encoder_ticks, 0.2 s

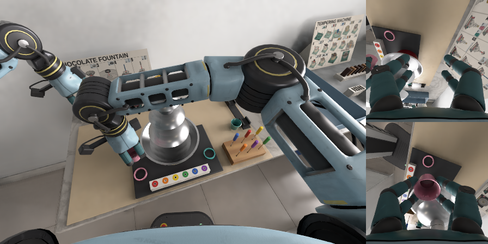R joints 98 -11 -95 87 -82 85 -117, 325 145 223, 0 -2 -100, 83 56 -1, 33, tips 19 -24 130, 19 25 131, -19 22 130, -19 -22 130. L joints 82 68 -71 104 -83 89 61, 483 280 279, 11 -23 -97, 91 42 0, 65, tips 18 40 131, 19 -41 131, -19 -40 131, -19 40 131. Torso joints 730. Base. Head -3 54. Camera 127 0 641, 59 -3 -81, -5 -100 0
3159,1928,969,3041,1115,3015,714,33,19,-24,130,19,25,131,-19,22,130,-19,-22,130,2978,2818,1245,3231,1103,3063,2745,65,18,40,131,19,-41,131,-19,-40,131,-19,40,131,730,0,0,2048,2018,2661

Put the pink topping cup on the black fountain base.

3083,1887,887,3004,1044,2936,664,18,19,-16,128,19,10,127,-19,12,127,-19,-12,127,2978,2819,1245,3231,1103,3062,2745,65,18,40,131,19,-41,131,-19,-40,131,-19,40,131,730,0,0,2048,2016,2661
